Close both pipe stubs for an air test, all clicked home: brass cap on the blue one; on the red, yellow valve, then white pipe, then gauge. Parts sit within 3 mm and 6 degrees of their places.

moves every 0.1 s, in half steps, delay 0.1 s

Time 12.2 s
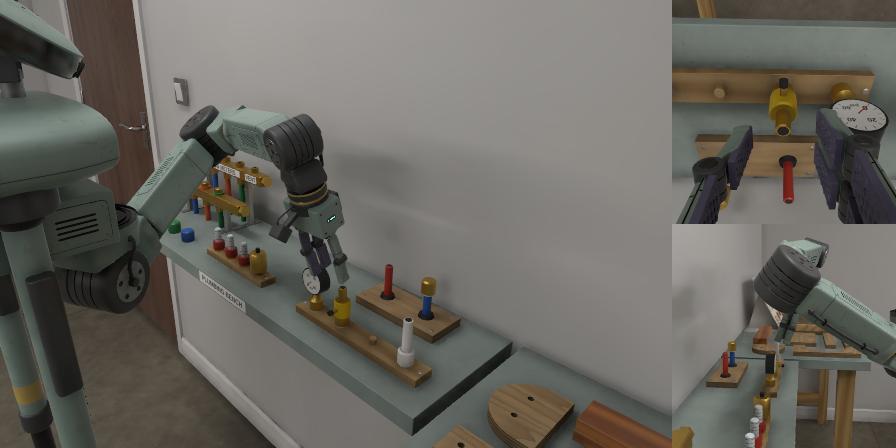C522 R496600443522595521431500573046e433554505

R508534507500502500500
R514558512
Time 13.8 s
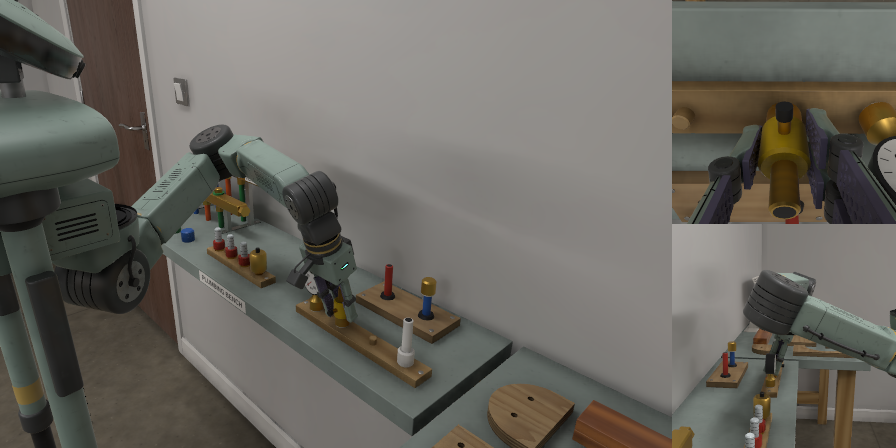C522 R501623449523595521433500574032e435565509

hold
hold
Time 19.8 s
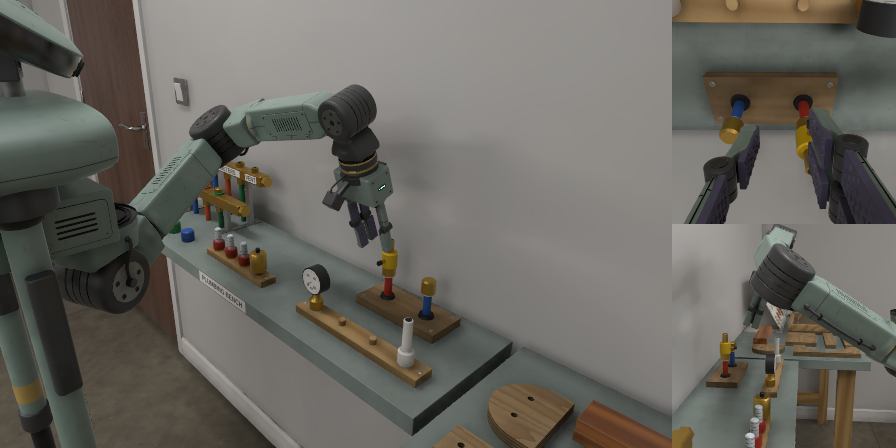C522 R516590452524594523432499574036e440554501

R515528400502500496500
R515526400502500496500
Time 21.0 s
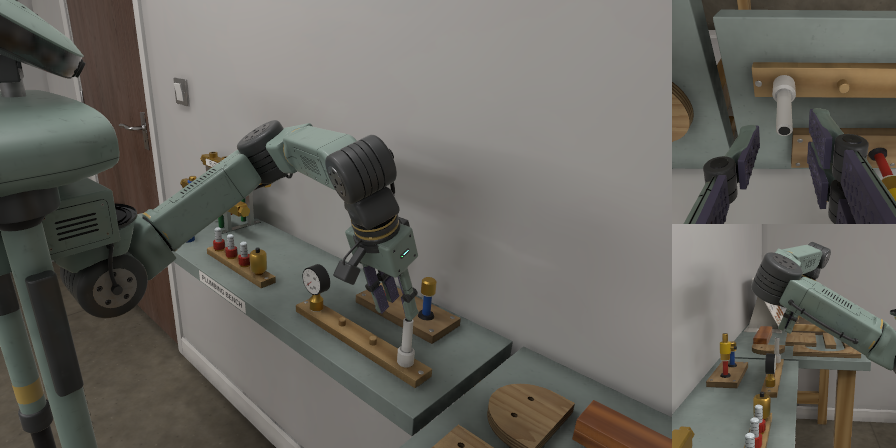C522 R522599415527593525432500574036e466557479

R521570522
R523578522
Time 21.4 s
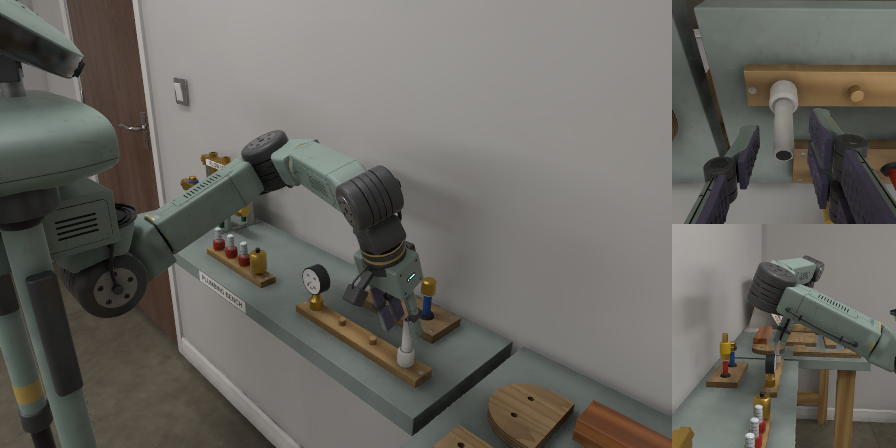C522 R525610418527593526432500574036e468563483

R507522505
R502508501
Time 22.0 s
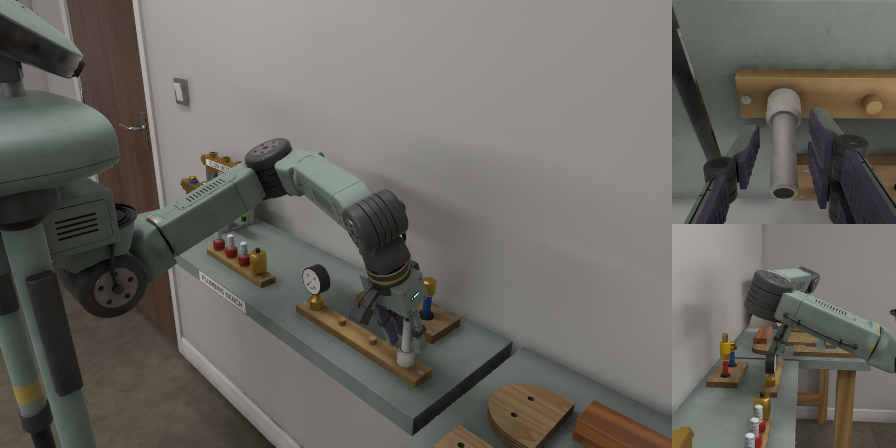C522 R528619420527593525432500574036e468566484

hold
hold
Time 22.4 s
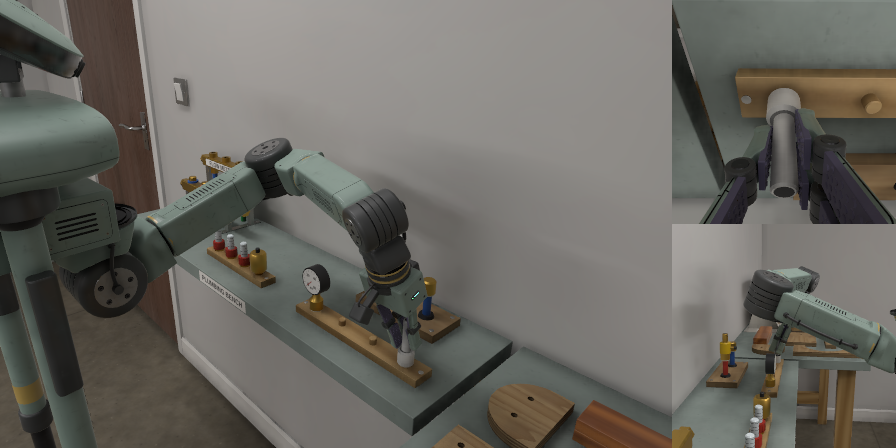C522 R528619420527593525432500574016e468566484

hold
hold
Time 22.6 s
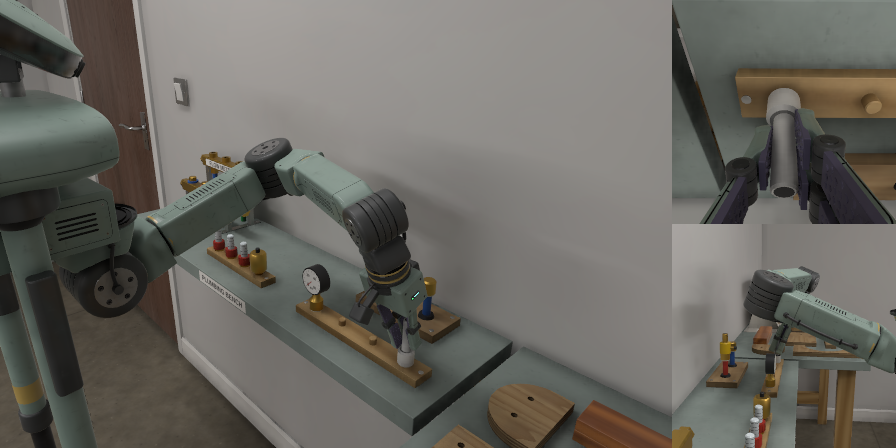C522 R528619420527593525432500574015e468566484

R500498500
R500480500
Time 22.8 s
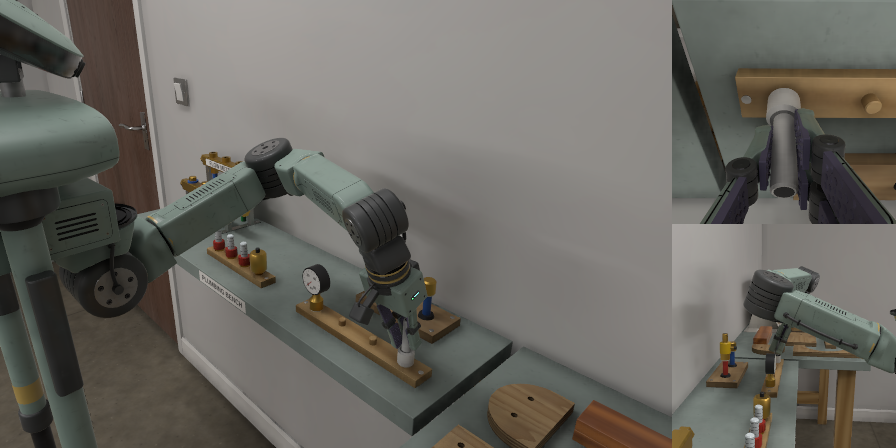C522 R528619420527593525432500574015e468566484

R499458502
R500430506
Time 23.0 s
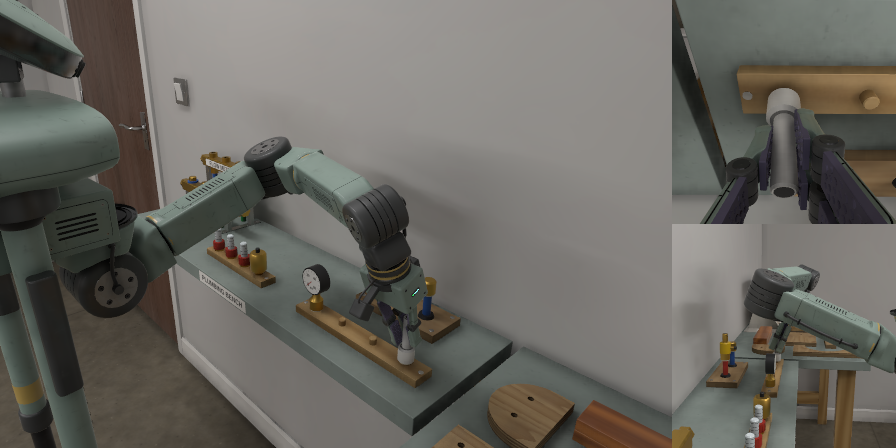C522 R528616420527593525432500574015e468565484

R499410513
R501402530
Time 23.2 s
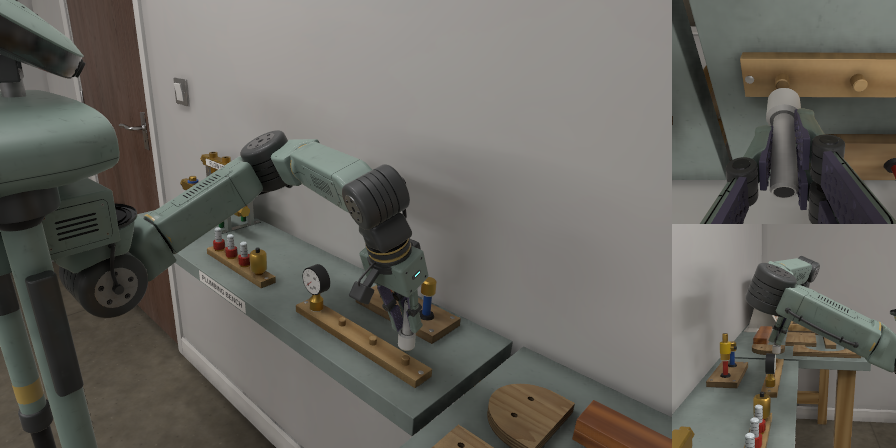C522 R528611421527593525432500574015e467562483

R499408549
R498426568e462484530
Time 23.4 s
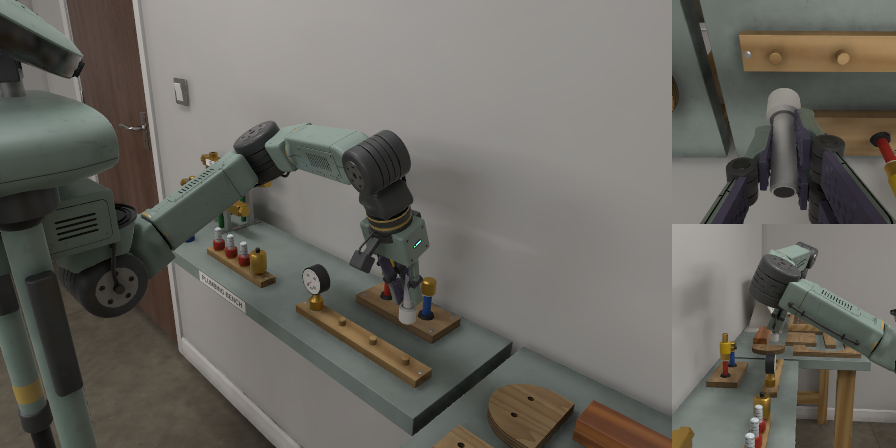C522 R528597425527593525432500574015e464558484

R497442583
R496458595
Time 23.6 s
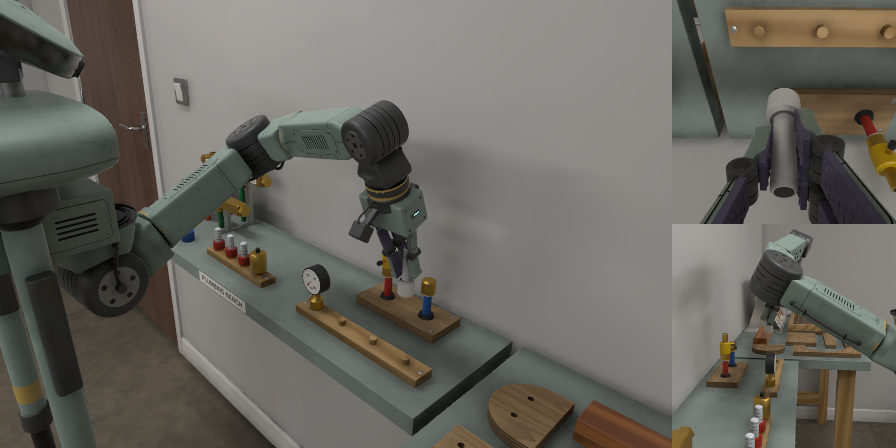C522 R527590432527593525432500574015e460556486

R497468604
R497476604
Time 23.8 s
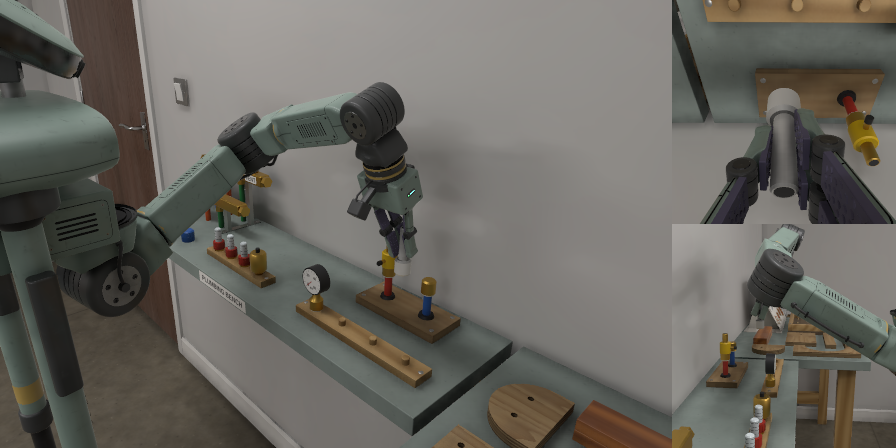C522 R527586442527593525432500574015e455555491

R496476606
R495478602
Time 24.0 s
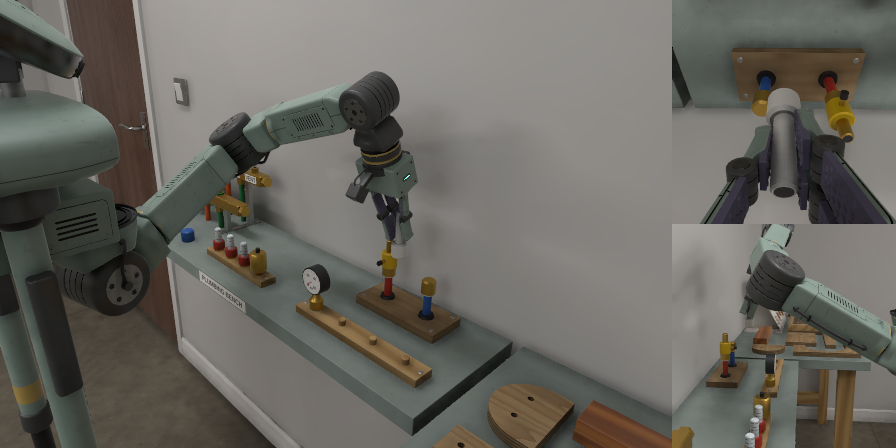C522 R526583454527593525432500574015e450556496

R495478597
R498484575
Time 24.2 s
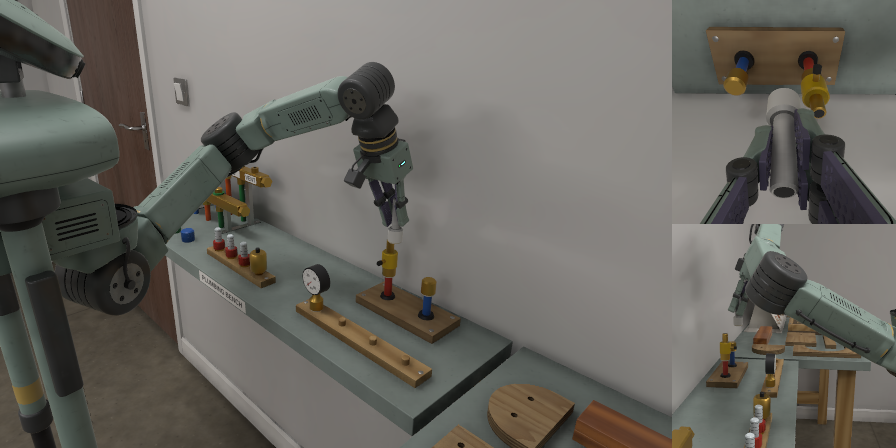C522 R526581464527593525432500574015e444557500

R499488551
R500494526
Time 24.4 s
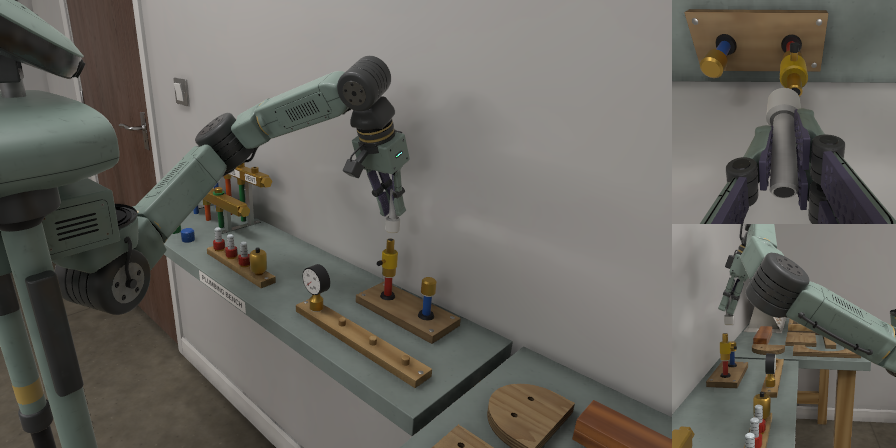C522 R526579472527593525432500574015e441558503

hold
hold
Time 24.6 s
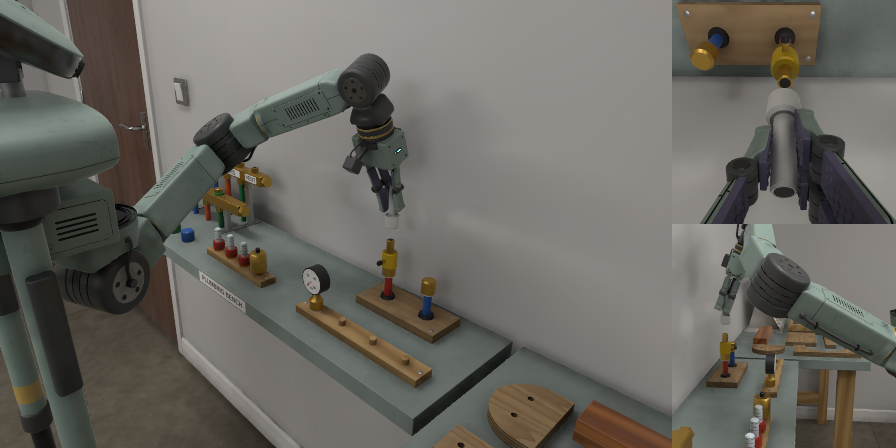C522 R526579474527593525432500574015e440558504

R500500500
R500502500
R500516500
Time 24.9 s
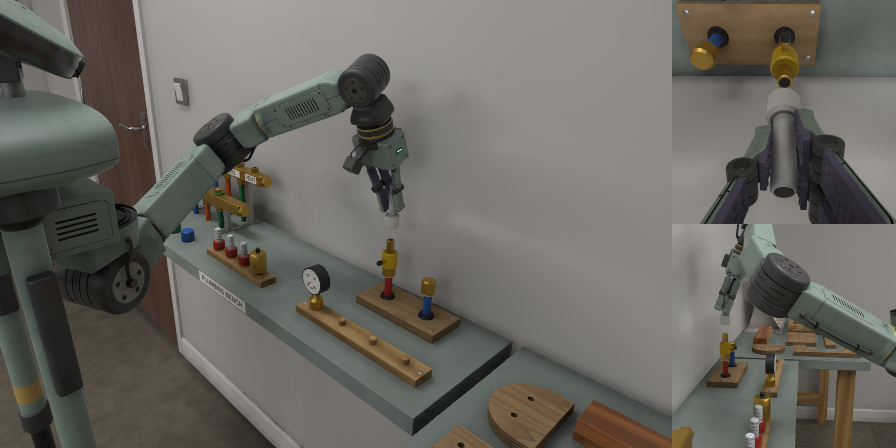C522 R526579474527593525432500574015e440558504

R500530500
R499536502
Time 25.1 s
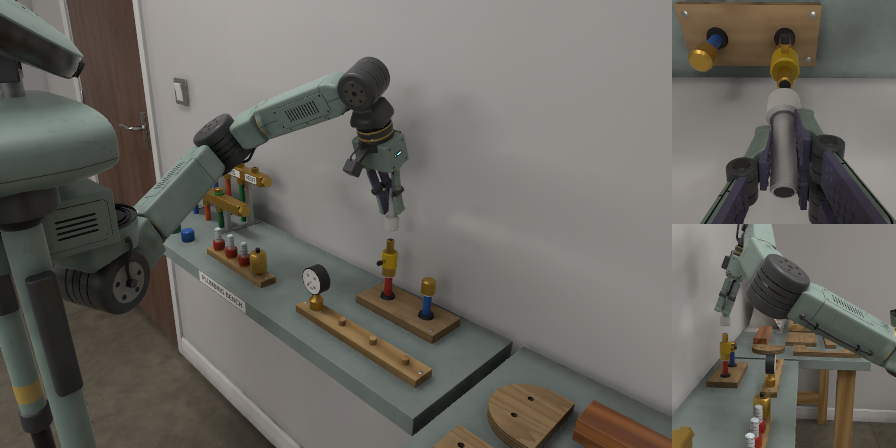C522 R526581474527593525432500574015e440558504

R499534502
R500530500e503520510
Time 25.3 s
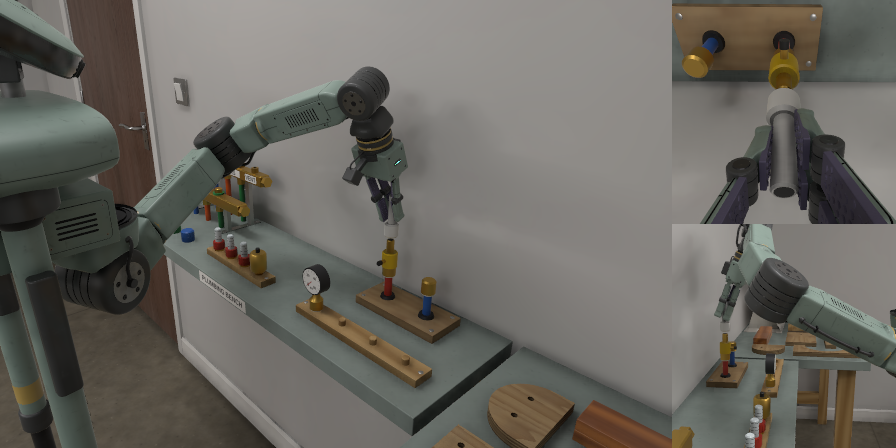C522 R526585474527593526432500574015e439560505

R500530500
R502534501499500502500
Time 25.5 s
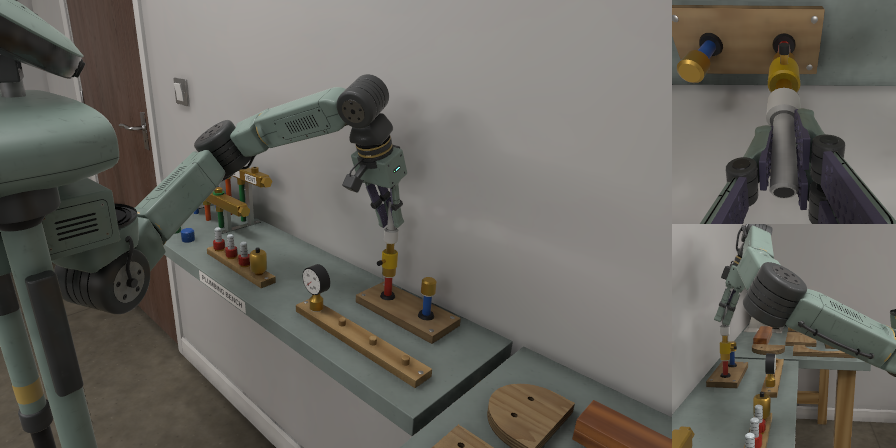C522 R526588474527593525432500574015e439562506

R503538503
R503536503497500501500
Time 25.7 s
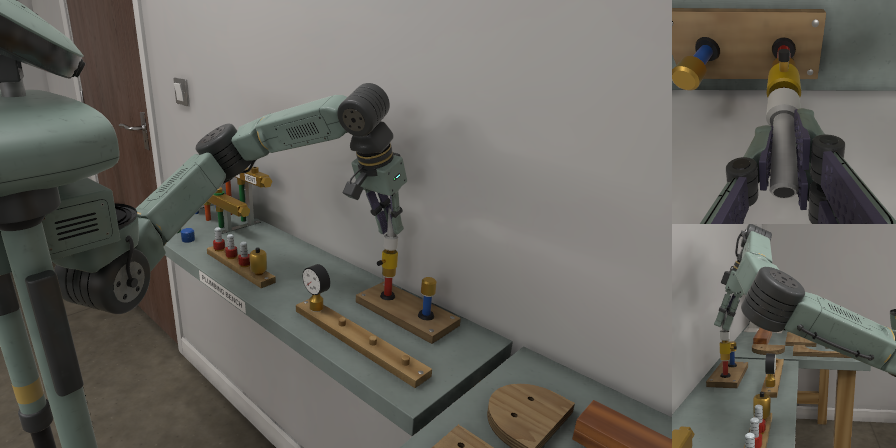C522 R526591474527593525432499574015e439564507

R505542504497500503500
R505544504
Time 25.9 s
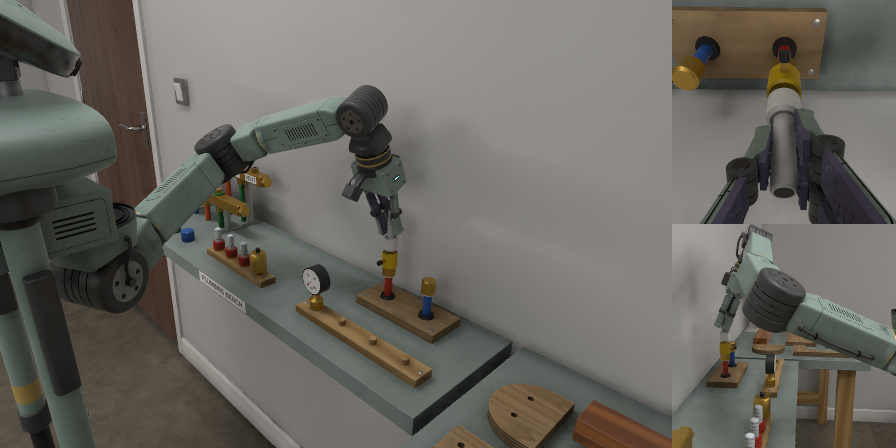C522 R526591474528593525432500574015e439564508

hold
hold
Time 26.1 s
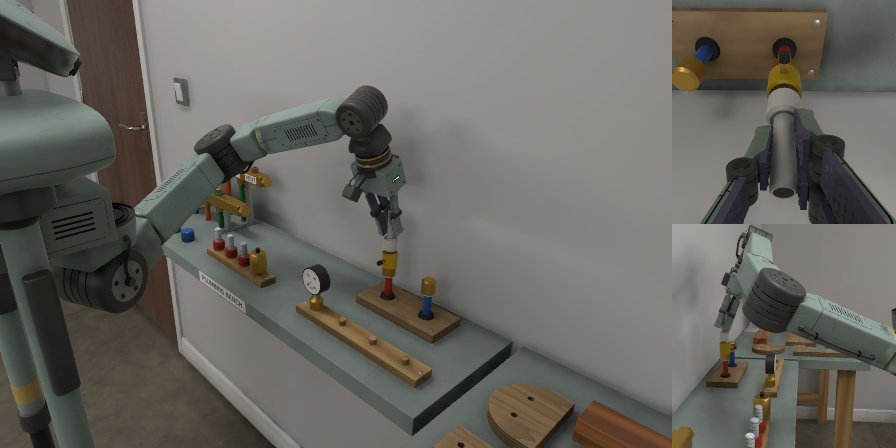C522 R526591474528593525432500573015e439565508

R505530504
R503518503498500504500
R502506501
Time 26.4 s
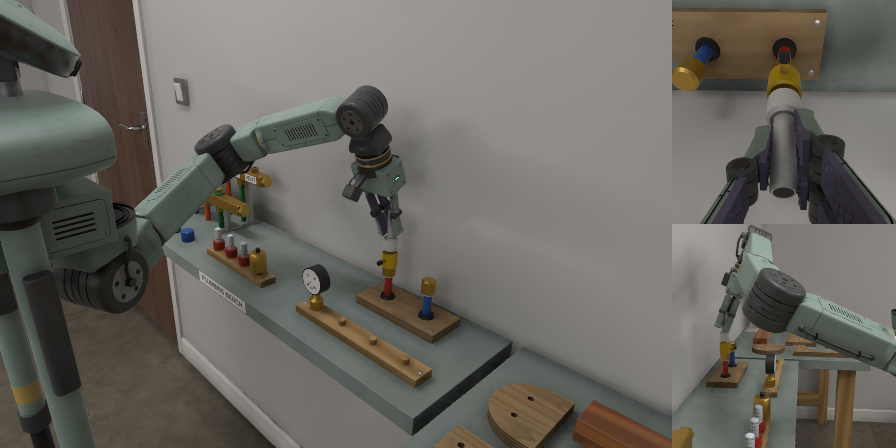C522 R526591474527593525432500573015e439565507

R500496500502500501500
R498494499
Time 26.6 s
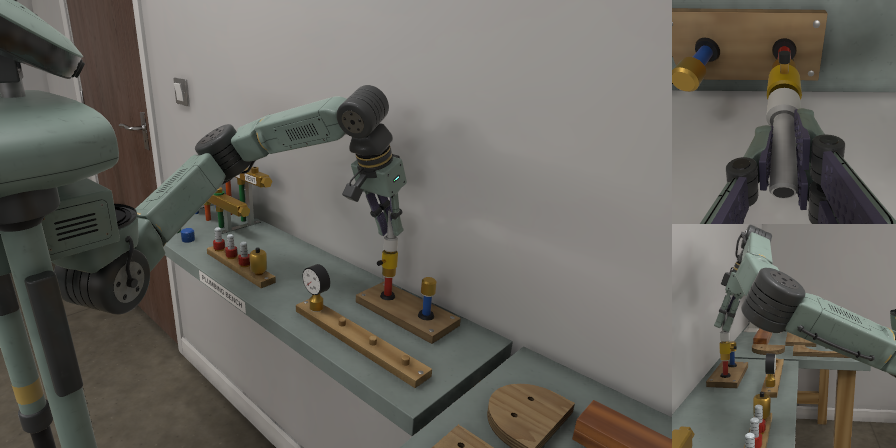C522 R526591474527593525432500573015e439564507

R498494499
hold
hold
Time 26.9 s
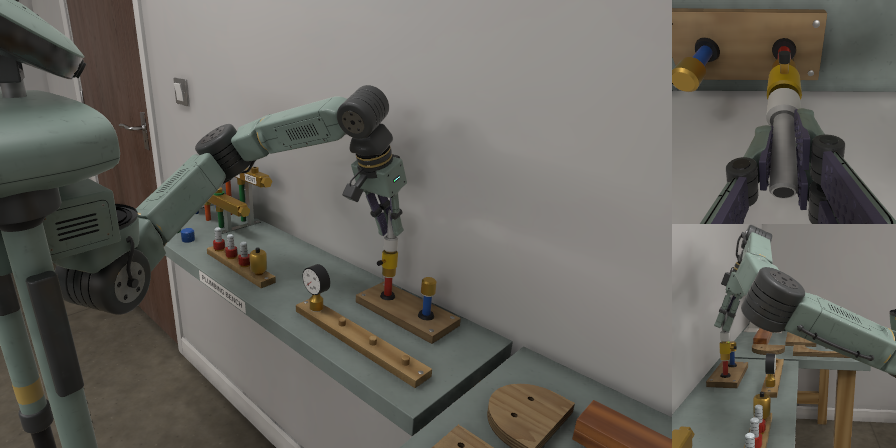C522 R526591474527593525432500574015e439564507

R498494499500500500523
hold
hold
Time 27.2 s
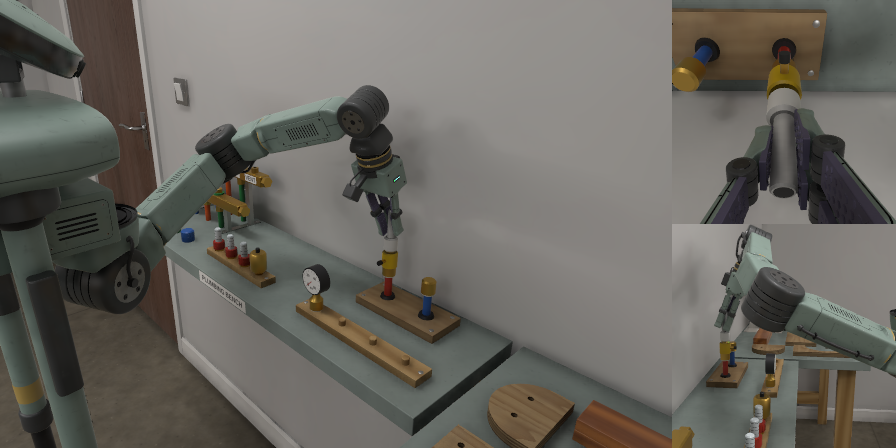C522 R526591474527593525432500574015e439564507

hold
hold
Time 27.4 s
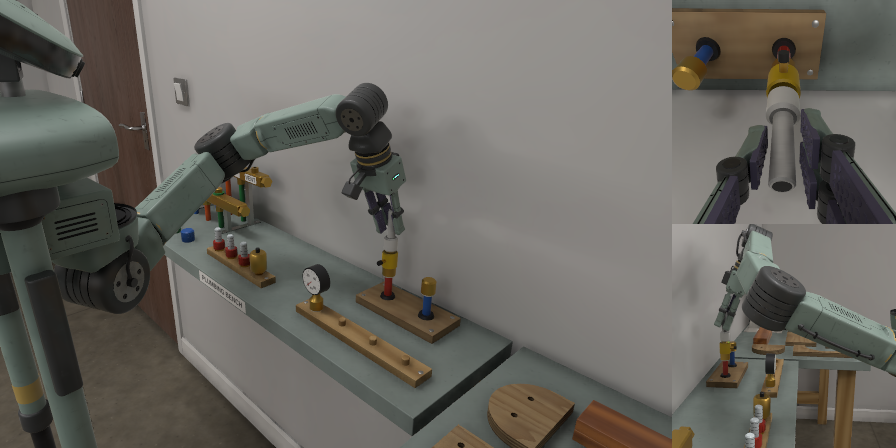C522 R525590474527593525432500574028e439563507

hold
hold
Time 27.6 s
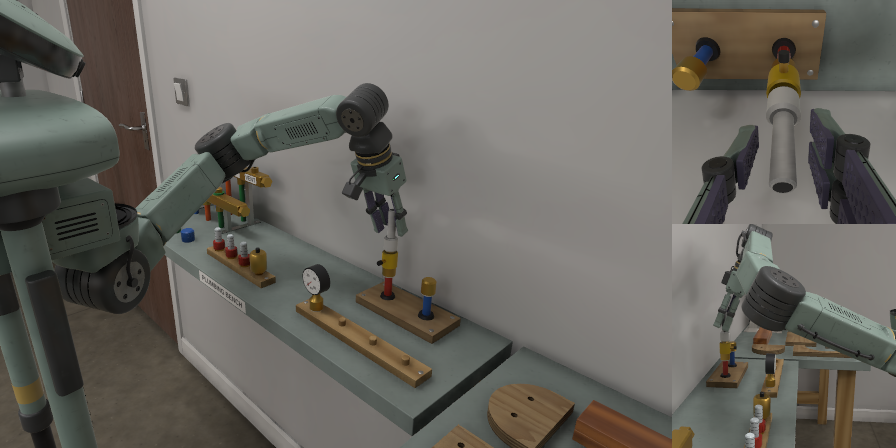C522 R525590474527593525432500574038e439563507

hold
R484498485
R463498470500500500532
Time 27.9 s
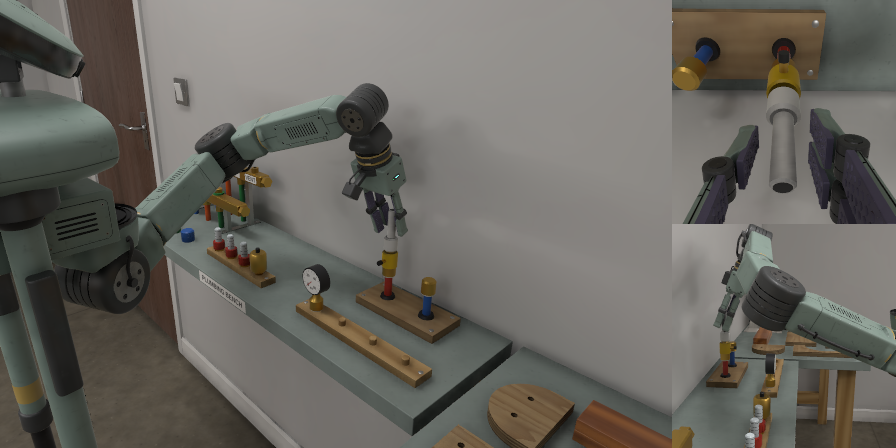C522 R525590474527593525432500574038e439563507

R434502456501502498500
R411510453e463502517
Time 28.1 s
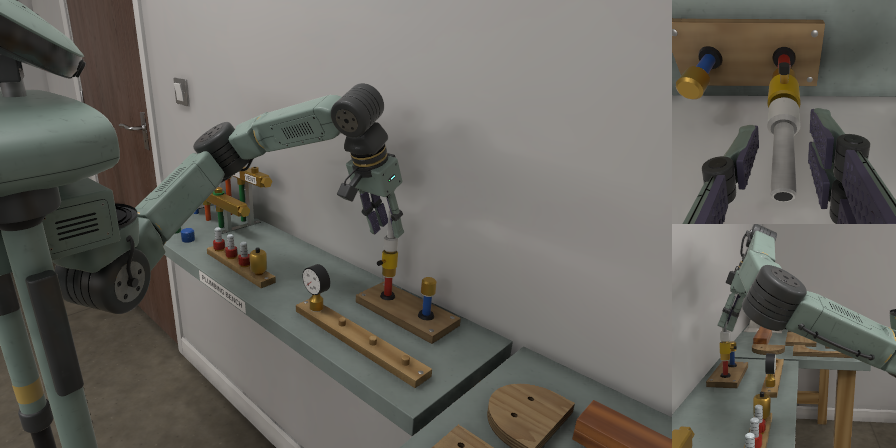C522 R522590471527593526432500574039e437563507

R398520459503500499500e454508522
R393530465503500497500e449512525
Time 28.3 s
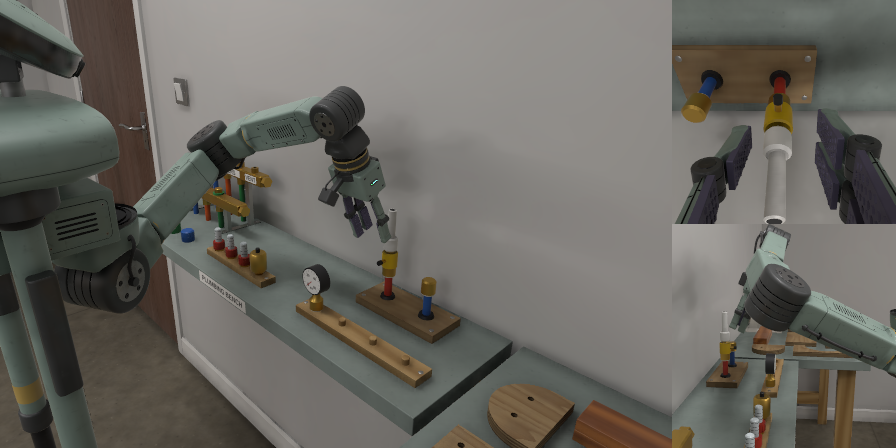C522 R513591466529592526433500574052e433563509

R394532470
R397532473501500498500e435496517
